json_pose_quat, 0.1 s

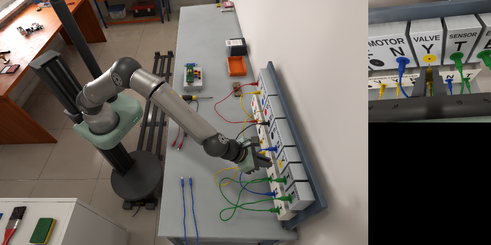R 828 108 1041, 70 41 -58, 51 -86 0, 11. Base. Camera 809 -284 1710, -39 48 -79, 84 53 -10
{"arm": {"position": [0.828, 0.108, 1.041], "rotation": [0.121, -0.857, -0.233, -0.443], "gripper": 0.011}, "base": [0.000, 0.000, 0.000]}

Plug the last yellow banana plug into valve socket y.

{"arm": {"position": [0.832, 0.110, 1.040], "rotation": [0.120, -0.857, -0.235, -0.443], "gripper": 0.000}}
